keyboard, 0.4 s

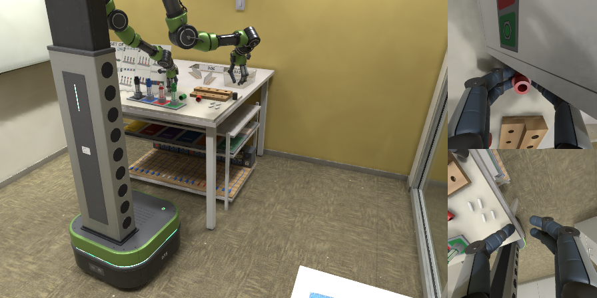R 78 500 1768, 0 100 0, 75 0 -67, 24, tips 0 -21 145, 12 20 147, -12 20 147. L -294 649 2087, 4 99 15, 28 -15 95, 22, tips 0 20 145, 12 -20 146, -12 -20 147. Base. Camera 1437, 1 45 89, 100 -2 0

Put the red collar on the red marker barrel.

R> x1 L> a2 r22 s8 q4 x15 index 0 1 -1 middle 0 1 0
